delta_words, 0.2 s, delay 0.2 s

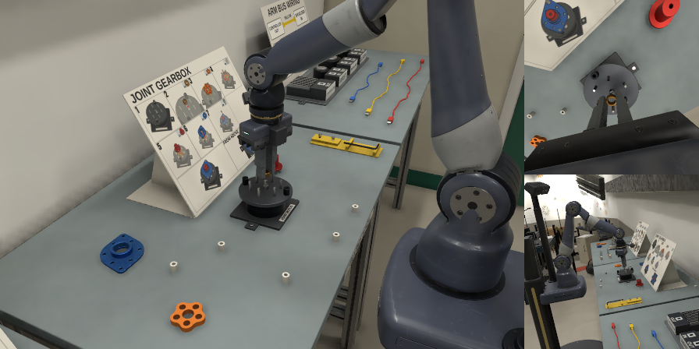R 8 480 834, -1 100 1, 72 0 70, 18. Base. Camera 584, 0 51 86, 100 0 0

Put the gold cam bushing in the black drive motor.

R right 1 down 2 near 1 tipaway 0 close 7 B500500500
